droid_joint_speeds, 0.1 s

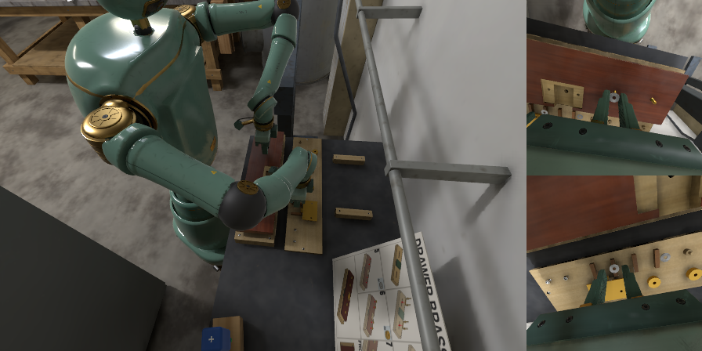R joints 92 26 -118 94 102 -71 90, 464 -131 47, 0 0 -100, -1 100 0, 28. L joints 105 12 -124 119 99 -68 126, 332 43 103, 0 0 -100, 0 100 0, 17. Torso joints 324. Base. Camera 451 -567 811, -13 56 -82, 99 14 -6

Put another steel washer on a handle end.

[-0.11, -0.04, -0.01, -0.10, -0.08, 0.07, -0.05, 0.75, -0.05, 0.00, -0.03, -0.04, -0.05, 0.02, -0.01, 0.94, 0.000, 0.000, 0.000, 0.00]
